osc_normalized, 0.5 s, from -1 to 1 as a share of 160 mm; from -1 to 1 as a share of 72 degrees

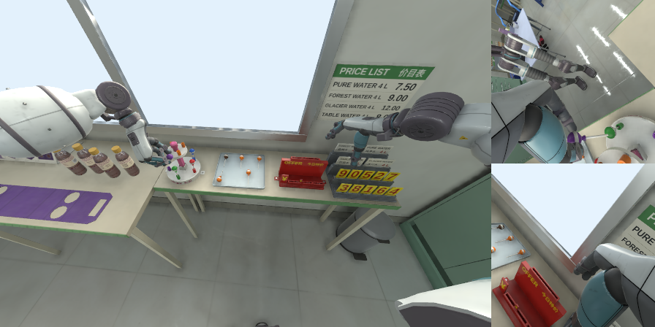R 569 -438 265, 10 2 -99, 98 15 10, 119, tips 21 -14 152, 30 130 154, 6 130 154. L 683 228 212, 36 -45 -82, 92 2 39, 8, tips 22 -38 152, 23 -78 154, 9 -55 79. Base. Camera 174 -12 678, 67 -10 -74, -15 -99 0

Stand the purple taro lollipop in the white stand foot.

[0.000, 0.000, 0.000, 0.000, 0.000, 0.000, -1.00, 0.000, 0.000, 0.000, 0.000, 0.000, 0.000, 0.000, 0.000, 0.000, 0.376, 0.380, -0.296, -0.276, 0.152, 0.355, 1.00, 0.000, 0.000, 0.000, 0.000, 0.000, 0.000, 0.000, 0.000, 0.000, 0.000, 0.000, 0.000]
